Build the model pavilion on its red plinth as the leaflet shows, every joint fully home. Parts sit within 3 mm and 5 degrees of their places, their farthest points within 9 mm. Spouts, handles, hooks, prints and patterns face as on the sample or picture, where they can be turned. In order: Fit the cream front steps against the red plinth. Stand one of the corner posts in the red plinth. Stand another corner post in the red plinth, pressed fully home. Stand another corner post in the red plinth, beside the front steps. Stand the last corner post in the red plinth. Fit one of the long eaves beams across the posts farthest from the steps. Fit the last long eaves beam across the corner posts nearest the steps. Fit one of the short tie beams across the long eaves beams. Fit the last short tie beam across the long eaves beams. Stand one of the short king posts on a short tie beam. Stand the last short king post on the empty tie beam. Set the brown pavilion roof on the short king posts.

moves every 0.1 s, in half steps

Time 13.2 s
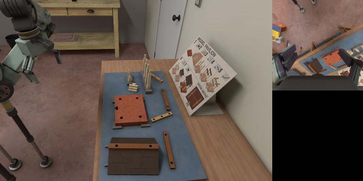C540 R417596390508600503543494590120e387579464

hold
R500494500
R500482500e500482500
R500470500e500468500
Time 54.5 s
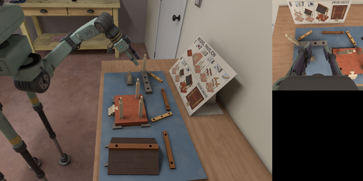C540 R503617455561579503506499400038e403616499

R522532599
R522530599
R520528598500500500500
R516522581
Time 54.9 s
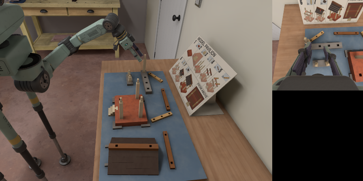C540 R508624477560580502505499400038e398622500

R513514560502500501500
R507508532
R504504511
hold
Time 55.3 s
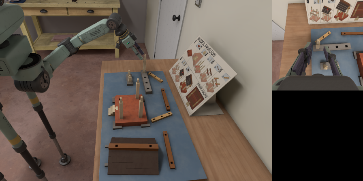C540 R510626485560580502504500400038e398624500

R501502498
R500504497
Re500510500
hold
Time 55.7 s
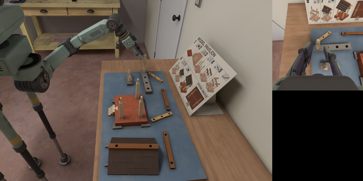C540 R510627485560580503505500400038e398624500

R500500500
hold
hold
R514518502500502500500
R527536502
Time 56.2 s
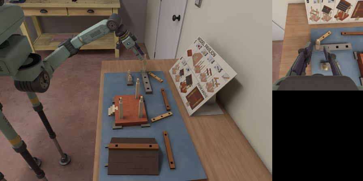C540 R511628485560580502504500400038e398625500

R533544501498502499500
R531542500
R522530502
R516520500501500498462
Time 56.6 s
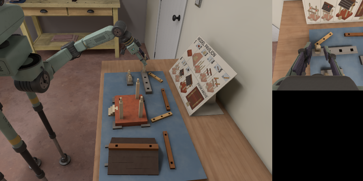C540 R517637485560580501503499400038e401629499

R508508499
R503504500
hold
hold
